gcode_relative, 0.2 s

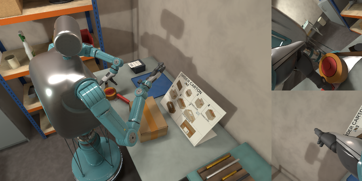R 527 -132 1164, 45 76 46, 83 -55 8, 0, tips 64 95 80, 23 80 104, 5 84 111. L 299 131 883, -10 -16 -98, 99 -11 -9, 96, tips 15 28 114, 21 -122 114, 4 -123 115. Base. Camera -110 -788 1795, 43 58 -70, 79 -61 -2

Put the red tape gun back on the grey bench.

T2 G91 G1 X5.0 Y1.2 Z-13.5 A0.0 B0.0 C-2.3 S96.0
